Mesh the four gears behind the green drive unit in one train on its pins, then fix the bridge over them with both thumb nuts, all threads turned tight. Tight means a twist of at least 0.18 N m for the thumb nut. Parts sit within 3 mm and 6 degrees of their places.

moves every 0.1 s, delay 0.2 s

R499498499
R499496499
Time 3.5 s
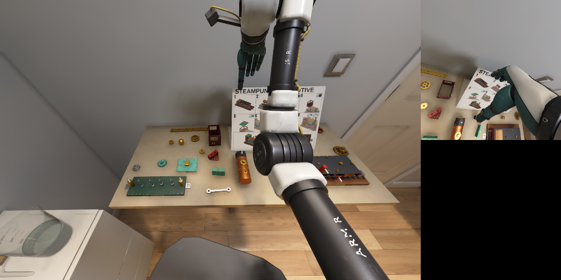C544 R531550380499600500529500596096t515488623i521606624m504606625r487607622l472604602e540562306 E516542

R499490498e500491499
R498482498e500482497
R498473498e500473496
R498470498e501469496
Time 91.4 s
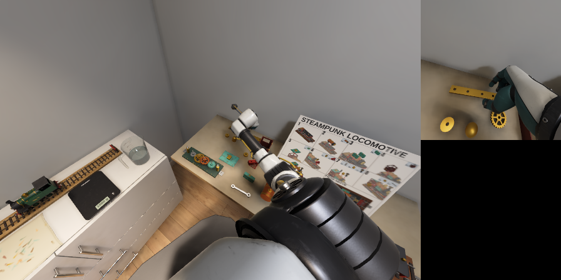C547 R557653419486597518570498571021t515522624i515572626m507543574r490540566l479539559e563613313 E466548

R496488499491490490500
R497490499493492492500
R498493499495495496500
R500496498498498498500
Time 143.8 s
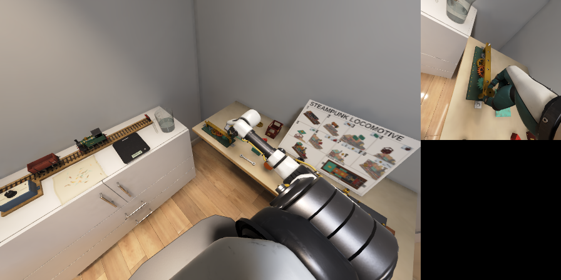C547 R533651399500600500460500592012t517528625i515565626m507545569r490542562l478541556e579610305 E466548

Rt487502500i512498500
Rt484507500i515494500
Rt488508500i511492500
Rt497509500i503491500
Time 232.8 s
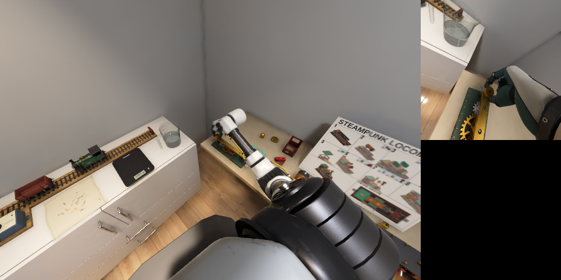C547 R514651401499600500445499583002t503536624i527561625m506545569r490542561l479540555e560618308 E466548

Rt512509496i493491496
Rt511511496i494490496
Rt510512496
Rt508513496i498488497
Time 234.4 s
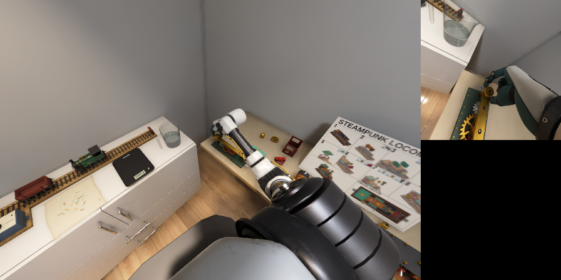C547 R514651401499600500445499583000t500537624i530560624m506545569r490542561l479540555e560618308 E466548

Rt511506499i495492497
Rt511507498i494492497
Rt511508497i493492496
Rt512509497i493491496
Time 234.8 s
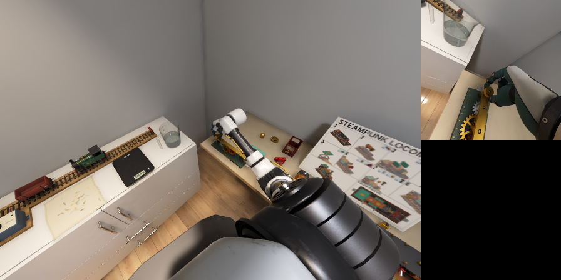C547 R514651401499600500445499583003t504536624i527561625m506545569r490542561l479540555e560618308 E466548

Rt512510496i494490496
Rt511511496i495489496
Rt509513496
Rt504500500i497501500
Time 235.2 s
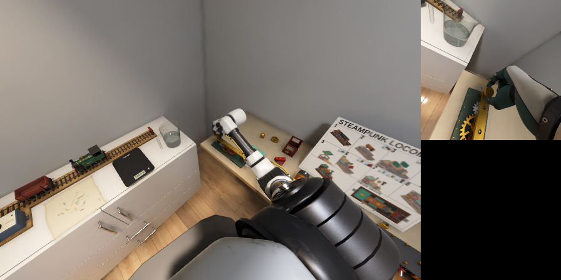C547 R514651401499600500445499583009t511531624i519565625m506545569r490542561l479540555e560618308 E466548

Rt502497499i498503500
Rt502495499i499505500
Rt498496500i501503500
Rt492499500i508501500
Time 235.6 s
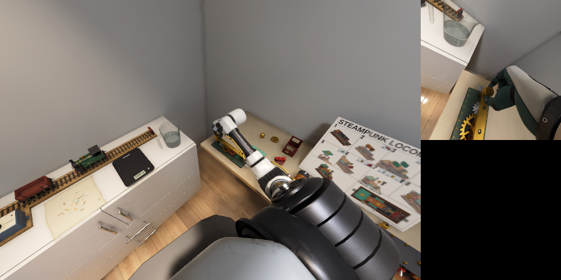C547 R514651401499600500445499583013t515529624i515568625m506545569r490542561l479540555e559618308 E466548

Rt485504500i513496500
Rt484508500i515493500
Rt490509500i509492500
Rt500510500i501491499
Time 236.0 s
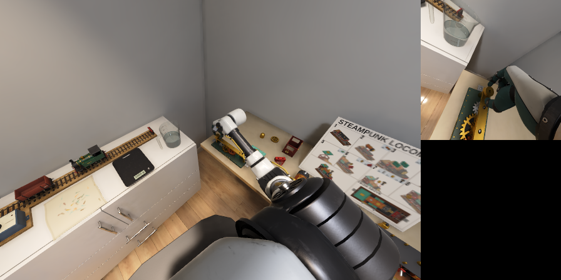C547 R514651401499600500445499583014t505528624i525568625m506545569r490542561l479540555e560618308 E466548

Rt508512499i494488497
Rt510512498i493488496
Rt511507499i495492497
Rt511506499i495492497
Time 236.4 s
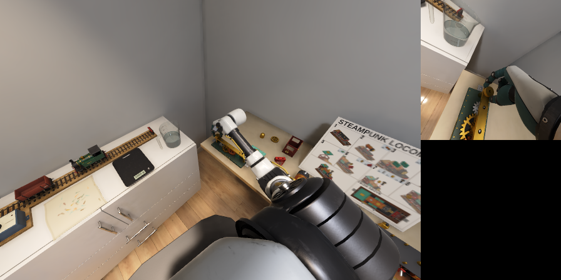C547 R514651401499600500445499583000t501538624i529560625m506545569r490542561l479540555e560618308 E466548

Rt512506499i495492497
Rt511507498i494492497
Rt512508497i494491496
Rt512510496i493491496
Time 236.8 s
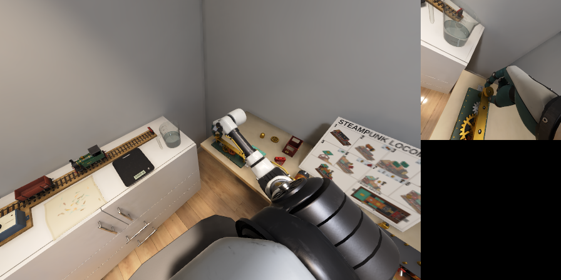C547 R514651401499600500445499583004t504535624i526562625m506545569r490542561l479540555e560618308 E466548

Rt511511496i494490496
Rt510512496
Rt508513496
Rt503498500i498502500
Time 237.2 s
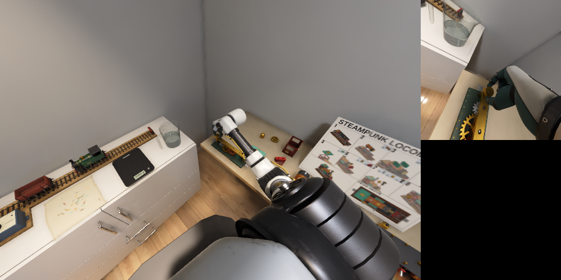C547 R514651401499600500445499583009t512531624i517566625m506545569r490542561l479540555e559618308 E466548

Rt502495500i498505500
hold
Rt495497500i505502500
Rt488502500i512498500
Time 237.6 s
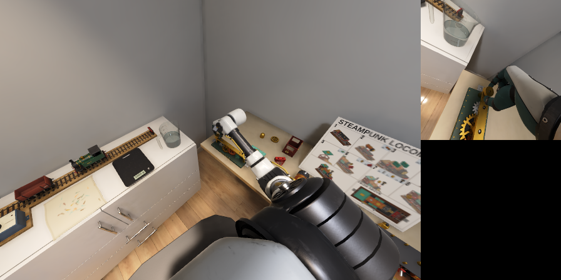C547 R514651401499600500445499583014t515528624i515569625m506545569r490542561l479540555e559618308 E466548

Rt484506500i515494500
Rt487509500i511492500
Rt496509499i504491499
Rt505512499i497489498
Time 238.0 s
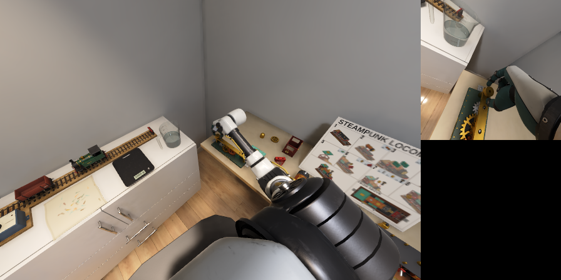C547 R514651401499600500445499583011t502530625i528567625m506545569r490542561l479540555e560618308 E466548

Rt510513498i493488497
Rt511507500i494491498
Rt511506499i495492497
R500499499i495492497
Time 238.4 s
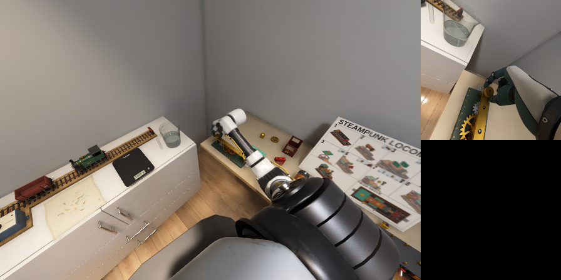C547 R514651401499600500445499583000t501538624i529560625m506545569r490542561l479540555e560618308 E466548

Rt511507497i494492496
Rt512508497i494492496
Rt512509496i493491496
Rt512510496i494490496
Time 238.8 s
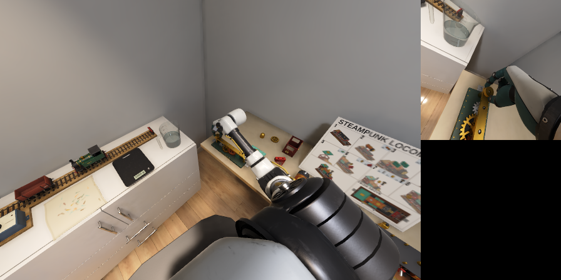C547 R514651401499600500445499583005t504534624i525563625m506545569r490542561l479540555e560618308 E466548

Rt512511496i495489496
R500498499i497488497
Rt506511497i499489497
Rt505505499i499495499
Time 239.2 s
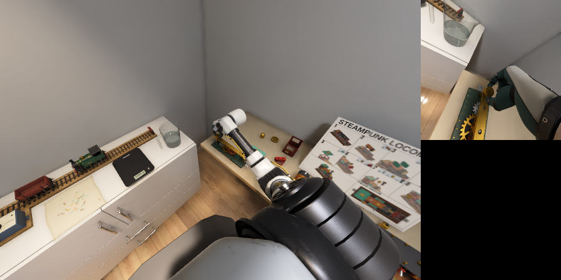C547 R514652401499600500445499583009t511531624i517566625m506545569r490542561l479540555e560618308 E466548

Rt505497500i499503500
Rt505495500i498505500
hold
Rt500497500
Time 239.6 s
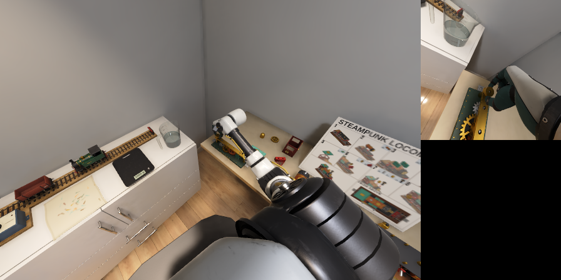C547 R515652401499600500445499583012t514529624i515568625m506545569r490542561l479540555e560618308 E466548

Ri501501500
hold
Ri500499500m500500501
Rt500499500m500499504r500498503l500500502
Ri500498500
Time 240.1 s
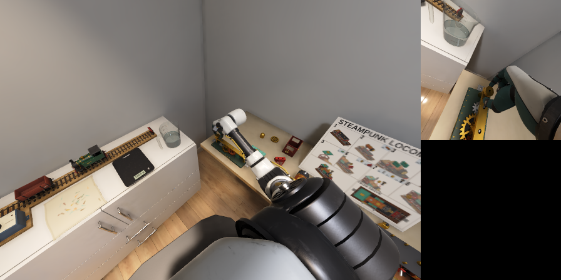C547 R515652401499600500445499583018t515526624i515571625m506545569r490542561l479540555e560618308 E466548

Rt500503500i500496500m500499504r500499504l500499504
R499498499i500496500
R499498499500501500500i500496500
R499498499t500502501i500501500
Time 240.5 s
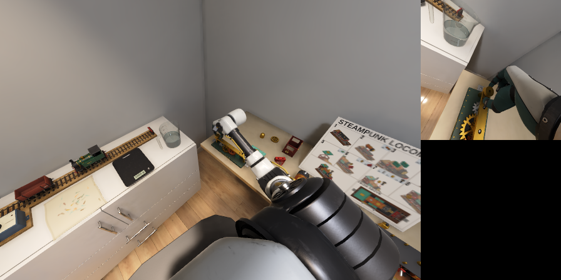C547 R514651401499600500445499583014t515527624i515568625m506543574r490540565l478540559e559618308 E466548

R499498499500501500500t500502501i500501500
R499497500500501500500t500503500
R499497500500502500500t500504499i500496499
Rt502518494i503482495m500500498r500500498l501500498
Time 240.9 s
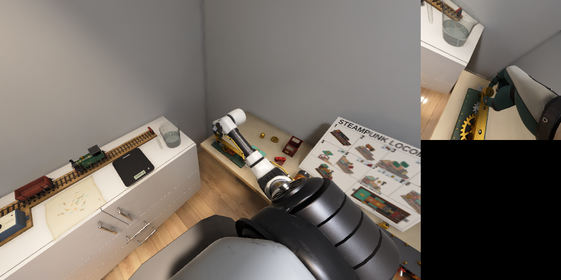C547 R514651401499600500446500584013t515529625i515569625m506543574r490540566l478539560e559618309 E466548

Rt503530488i505471489m500500497r500500497
R499498499500501500500t504535484i506467485m500500497l501500497
R499498499500502500500m500500497r500500497
R499497500500505500500m500500497r500500497l500500498
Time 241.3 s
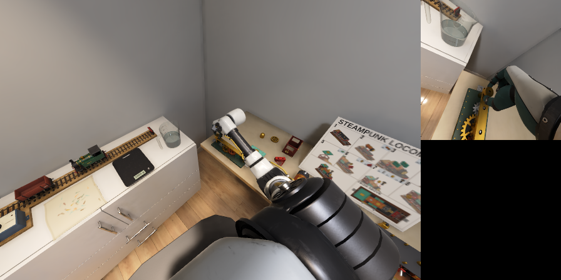C547 R514651401499600500448500585008t516531624i521564625m506543571r491540563l479539558e558619308 E466548

R501497500501508499500i504470486m500500497l500500498
R501497501501510499500t506534484m500500497r499500497l500500498
R502498501501510500500
R502497501500510500500m500500497r500501497l500501498
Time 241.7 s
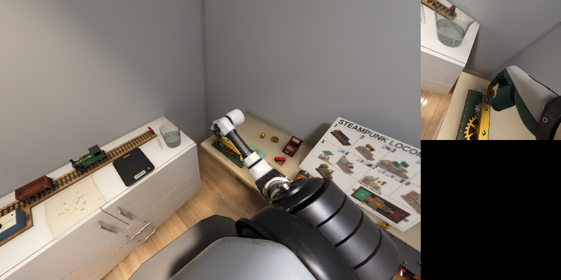C547 R514651401499600500455500589008t513531624i516564624m507543568r490540560l479540555e557620307 E466548

R502497501500511499500
R502497501500509499500t508534484m500500497r500501498l500501498
R502497501501506499500
R502497501501504499500
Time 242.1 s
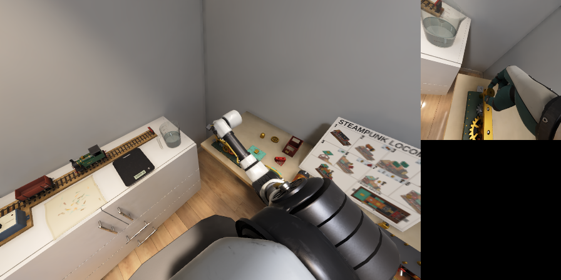C547 R514651401499600500467500594008t513531624i516564624m507543565r490541558l478541553e554621307 E466548

R502497500501504499500m500501499r500501499l500501499
R502497500500505500500
R503497500500505500500
R503497501500504499500m500501500r499501499
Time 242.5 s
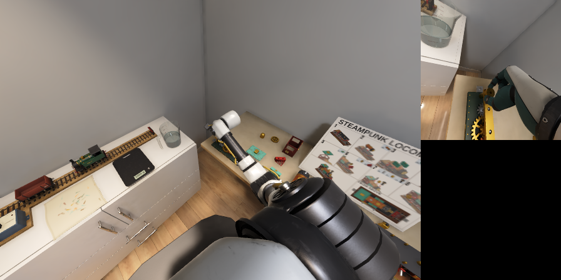C547 R514651401499600500471500596008t514531624i516564624m507544563r490542556l478542552e553622306 E466548

R503497501501504499500
R503497500501504499500
R503498500501504499500
R503498500500504499500
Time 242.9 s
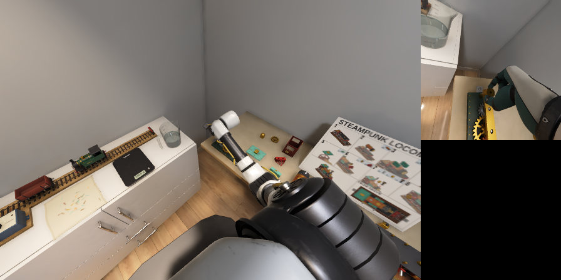C547 R514651401499600500476500597008t515531624i516563624m507545563r490543556l478542551e552622306 E466548

R503497500500505499500
R503497500500505499500
R503498500501504499500
R503497500501504499500
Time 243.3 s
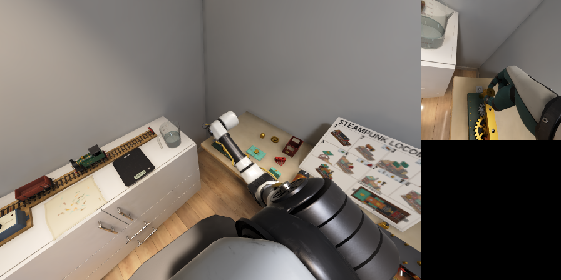C547 R514651401499600500481500598008t514531624i516563624m507545563r489543556l478542551e550623305 E466548

R503497500501504500500
R500498499500499500500t509534484i505471487r500501500
hold
hold
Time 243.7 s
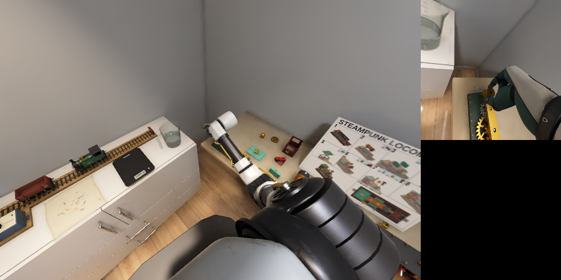C547 R514651401499600500484499599008t514531624i516563624m507545563r489543556l478542551e550623305 E466548

hold
hold
R499498499500500500500
hold
Rt506534484i506469486
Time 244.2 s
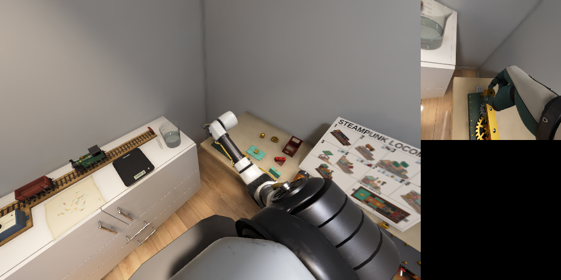C547 R513651401499600500481500598008t515532624i515563624m507545563r490543556l478542551e550623305 E466548

Rt496513494i505473487
R504498495
Rt496513493
Rt496514492i505472485
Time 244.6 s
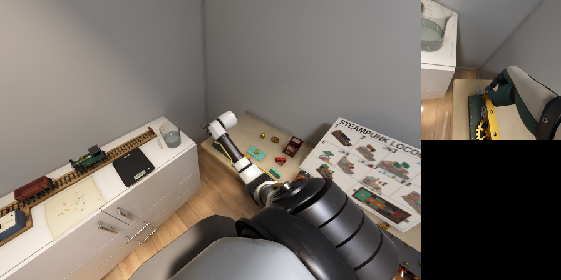C548 R512651401498600500481499598000t524553617i517557623m507545563r490543556l478542551e550623304 E466548

hold
Rt497511494i505474487
Rt494497500i501487495m500500502r500499502l500500501
Rt493477505i499506501m500500505r500499505l501498505
Rt492467506i498516502m500499510r500498509
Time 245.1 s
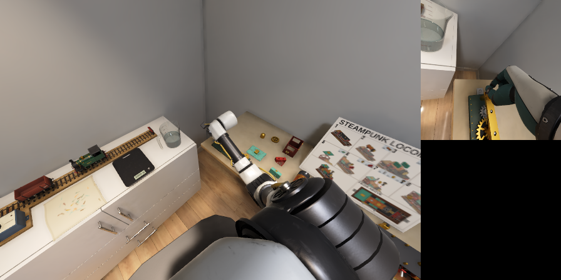C548 R512651401498600501481499598000t523553617i516558624m507545563r490543556l478542551e550623304 E466548

Rt492466506i499517502r500498507
Rt490469505l500500502
Rt495486502i500504501m499500502r500500502l500500502
Rt499499501i500499500
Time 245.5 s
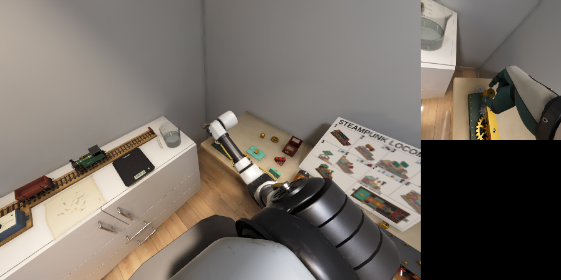C547 R513651401499600500481500598025t516520623i515574626m507544573r490540565l478540557e550623305 E466548

Rt501505501r500500501l500500502
R499498499m500500501
R500497499500501500500
R501497499t501502500l501499501
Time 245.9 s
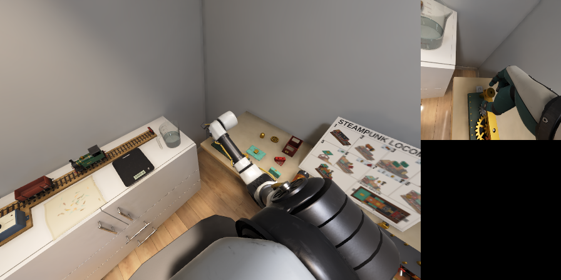C547 R513651400499600500481500598025t515519624i515574626m506544574r490540566l478540559e549623305 E466548

hold
Rt500501500
hold
hold
R500498499501493499500
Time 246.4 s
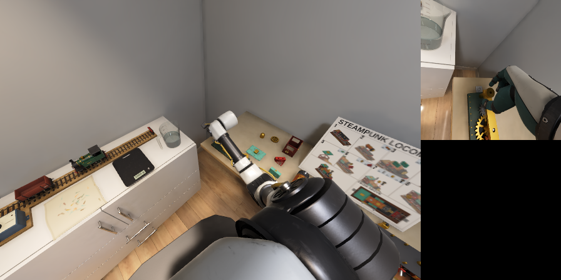C547 R513651401499600500482500598023t515521624i515573626m506544574r490540566l479539560e549623305 E466548

R501499499501485499500
R502499500501480499500
R501499500500480500500
R501498500500481500500
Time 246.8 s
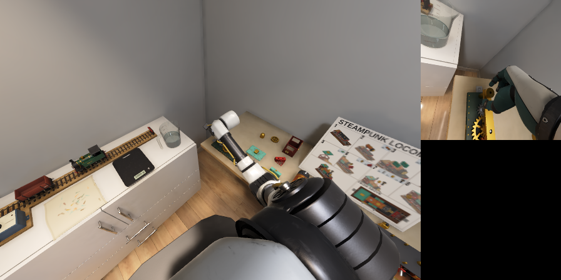C547 R514651401500600501467499594023t515521624i515573626m506544574r490540566l479539560e554622306 E466548

R501498499501482500500
R500497499501488500500
R500498499
hold
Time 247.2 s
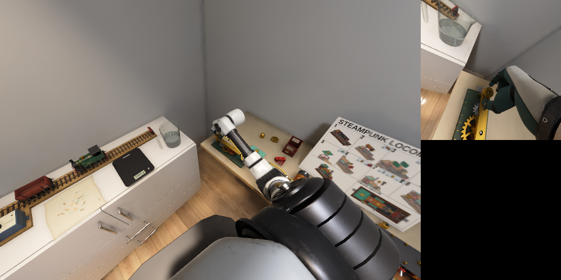C547 R514651401500600501446499584023t515521624i515573626m506544574r490540566l479539560e559619308 E466548

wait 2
Rt500505500i500494500
hold
R499498499500501500500i500493500
Rt500504500i500493500
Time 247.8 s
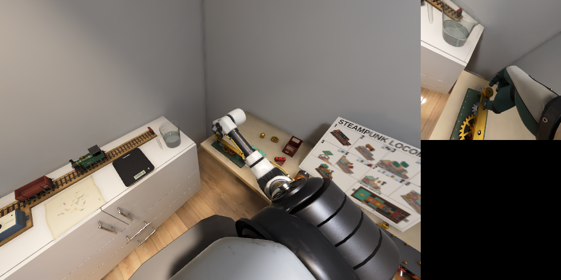C547 R514651401500600501445499584019t515523624i515571626m506544574r490540566l479539560e559618308 E466548

R499498499500502500500t500504500i500494500
Rt500504500
Rt500505499i501491498
R499498498500501500500t502519494i504478492m500500497r500500497l500500498
